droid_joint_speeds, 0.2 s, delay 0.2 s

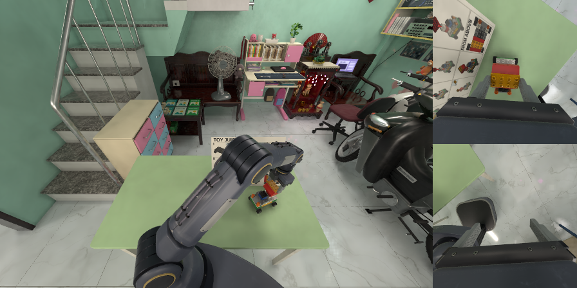R joints 10 -17 -27 115 -25 70 -24, 221 -441 1014, 0 1 -100, -10 -99 -1, 110. L joints -44 62 -23 69 4 61 -16, 517 -71 879, 0 0 -100, -70 -71 0, 63. Torso joints 485. Base. Camera 48 32 1505, 67 30 -68, 40 -91 0

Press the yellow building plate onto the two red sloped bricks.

[0.00, 0.01, 0.00, -0.01, 0.00, 0.00, 0.00, 0.00, 0.03, 0.10, 0.01, 0.03, 0.02, -0.13, 0.03, 0.53, -0.001, 0.000, 0.000, 0.00]
